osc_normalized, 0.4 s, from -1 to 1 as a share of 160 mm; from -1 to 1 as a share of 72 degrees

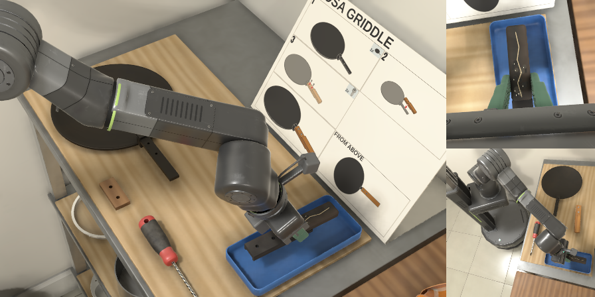R 435 -630 66, 42 -23 -88, -49 -87 0, 29. Camera -215 -880 996, 58 35 -73, 52 -86 0

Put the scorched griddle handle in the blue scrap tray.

[-0.003, -0.044, -0.005, 0.003, 0.001, 0.031, 1.00]
